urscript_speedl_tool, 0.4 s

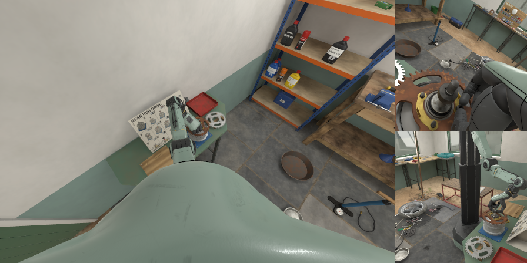R -16 830 537, 9 99 10, 78 0 -63, 1, tips 22 41 129, 24 69 131, 8 53 86, -13 49 77. Base. Head -3 58. Camera 973, 0 85 53, 100 0 0

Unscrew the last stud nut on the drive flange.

speedl(in_tool([0.003, 0.003, 0.000, 0.19, 0.01, -1.38]), a=5)
rq_move(255)
set_thumb([0.002, 0.006, 0.000])
set_index([0.002, -0.009, -0.005])
set_middle([0.000, 0.000, -0.010])
set_ring([0.000, 0.003, -0.006])
set_base([0.000, 0.000, 0.000])
set_head([0.00, 0.00])
